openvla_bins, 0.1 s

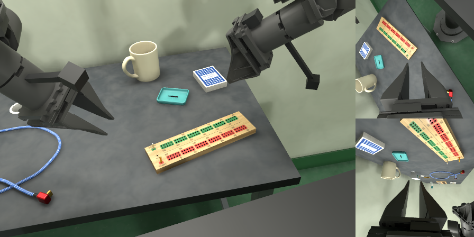R 117 -89 621, -69 30 66, -36 65 -67, 21. L -118 8 473, 51 49 71, -29 87 -39, 26. Camera 502, -8 -74 -67

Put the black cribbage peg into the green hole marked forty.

123 127 133 128 129 126 73 131 126 129 134 129 141 87
